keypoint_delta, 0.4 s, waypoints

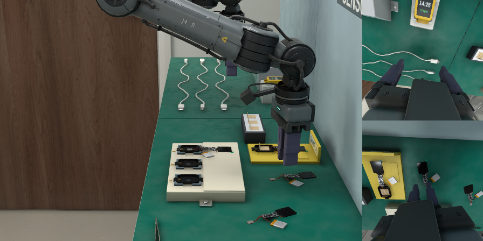R 214 476 1055, 0 100 0, 19 0 -98, 21. L 135 412 1535, 0 100 0, -3 0 -100, 94. Base. Camera 521, 0 35 94, 100 1 0

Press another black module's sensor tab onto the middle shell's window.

R513515492 L500500500499500500499500500 B500500500
